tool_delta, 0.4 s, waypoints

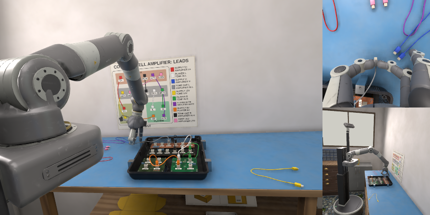R -209 407 1023, -25 97 -2, 9 5 100, 5, tips 0 -16 158, 30 97 175, 0 12 160, -30 98 175. Base. Camera 437, -2 19 98, 100 8 0

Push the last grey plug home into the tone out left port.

R496501515500500500496t500507496i500498501m500491495r500497501 B500500500
